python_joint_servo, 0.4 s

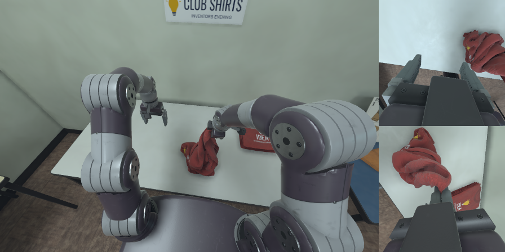R joints -23 4 22 111 -14 20 -55, 446 -46 296, 40 8 -91, 92 -1 40, 7. L joints 9 22 15 89 0 54 -9, 477 257 286, 0 0 -100, 0 -100 0, 94. Torso joints 724. Base. Camera 19 12 835, 64 9 -77, 15 -99 0
right.servo_j([-0.400, 0.064, 0.381, 1.941, -0.245, 0.354, -0.967])
right.gripper.move(0.007)
left.servo_j([0.161, 0.382, 0.254, 1.561, 0.000, 0.946, -0.161])
left.gripper.move(0.094)
torso.move(0.724)
base.move(0.000, 0.000, 0.000)

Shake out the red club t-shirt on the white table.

right.servo_j([-0.462, -0.107, 0.331, 1.935, -0.413, 0.379, -0.796])
right.gripper.move(0.004)
left.servo_j([0.161, 0.382, 0.254, 1.561, 0.000, 0.945, -0.161])
